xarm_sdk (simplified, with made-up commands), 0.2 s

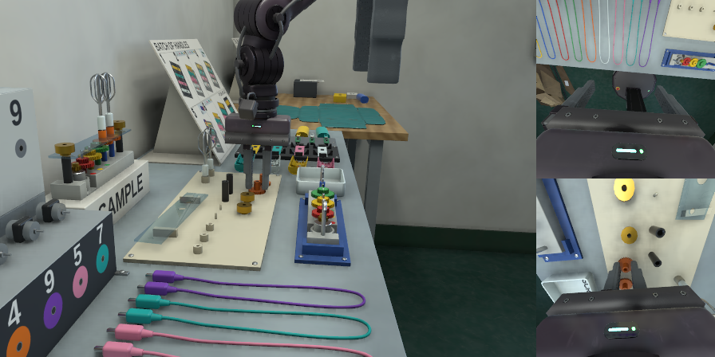R 502 -289 826, 0 0 -100, 100 -1 0, 19. L 366 130 1064, 0 0 -100, 0 -100 0, 110. Base. Camera 416 529 1082, 8 -95 -29, -100 -9 2
right.set_servo_cartesian([502.3, -289.1, 825.8, 179.9, -0.2, 89.5])
right.set_gripper_position(143)
left.set_servo_cartesian([366.1, 130.3, 1063.6, -179.9, 0.1, 0.0])
left.set_gripper_position(850)
base.move(0.0, 0.0, 0.0)

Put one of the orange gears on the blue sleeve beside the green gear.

right.set_servo_cartesian([502.6, -288.6, 825.8, 179.9, -0.2, 89.5])
right.set_gripper_position(66)
left.set_servo_cartesian([366.3, 130.2, 1063.4, -179.9, 0.2, 0.0])
base.move(-0.1, -0.1, 0.0)
